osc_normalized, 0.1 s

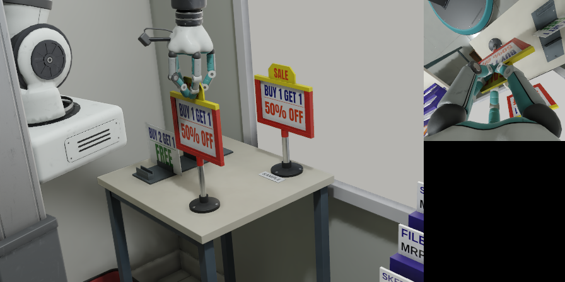R 454 -1 290, -7 5 -100, 98 -18 -8, 11, tips 0 -10 145, 10 -3 149, 8 13 146, -9 12 146, -11 -3 148. Base. Camera -573 -978 707, 69 63 -36, 64 -76 -9

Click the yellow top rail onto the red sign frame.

[-0.001, 0.000, 0.012, 0.000, 0.000, 0.000, 1.00, 0.000, 0.000, 0.000, 0.000, 0.000, 0.000, 0.000, 0.000, 0.000, 0.000, 0.000, 0.000, 0.000, 0.000, 0.000, 0.000, 0.000, 0.000]
